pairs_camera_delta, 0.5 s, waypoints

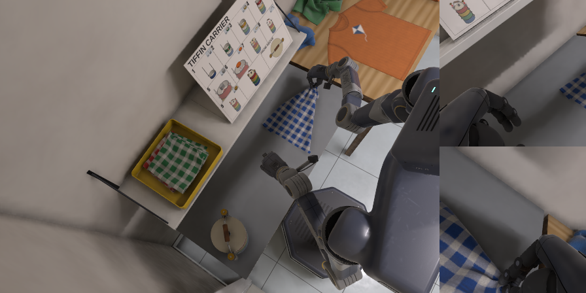R 450 -298 1587, 8 39 92, -80 -52 30, 0, tips 14 38 125, 26 46 124, 6 50 125, -10 43 56, -22 42 51. L 213 66 1258, 16 16 97, 67 71 -23, 24, tips 15 -29 124, 24 -67 125, 7 -67 125, -10 -40 66, -21 -39 59. Base. Camera 1484, -13 -34 -93

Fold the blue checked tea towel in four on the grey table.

R: position x=+0 y=+0 z=+0 grip=+1 thumb thumb_x=+4 thumb_y=+23 thumb_z=-9 index index_x=-5 index_y=-8 index_z=-3 middle middle_x=-1 middle_y=-10 middle_z=-5 ring ring_x=+0 ring_y=-1 ring_z=+0 little little_x=+0 little_y=+0 little_z=+0 | L: position x=+70 y=-26 z=+79 rotation rx=-3.3 ry=-0.4 rz=-2.2 grip=+3 thumb thumb_x=+0 thumb_y=+3 thumb_z=+0 index index_x=+0 index_y=+0 index_z=+1 middle middle_x=+0 middle_y=+0 middle_z=+0 ring ring_x=+0 ring_y=-1 ring_z=+1 little little_x=+0 little_y=+0 little_z=+1 | base forward=+0 left=+0 turn_left=+0.0
